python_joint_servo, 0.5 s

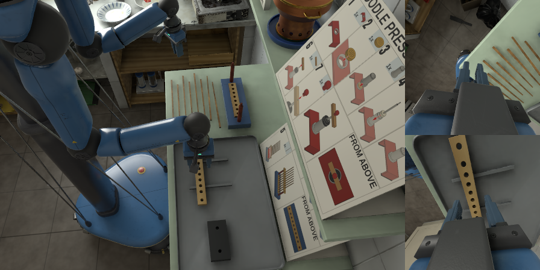R joints 7 -11 113 0 -101 -87, 362 -248 74, 1 1 -100, 99 -17 0, 50. L joints 12 -8 116 -1 -103 11, 391 287 108, 8 4 -100, 39 -92 0, 16. Torso joints 831. Base. Camera 278 -732 978, 11 55 -83, 97 -23 -2
right.servo_j([0.118, -0.200, 1.967, 0.007, -1.762, -1.518])
right.gripper.move(0.050)
left.servo_j([0.213, -0.140, 2.016, -0.018, -1.790, 0.183])
left.gripper.move(0.016)
torso.move(0.831)
base.move(0.000, 0.000, 0.000)

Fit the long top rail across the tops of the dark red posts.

right.servo_j([0.124, -0.206, 1.968, -0.003, -1.760, -1.555])
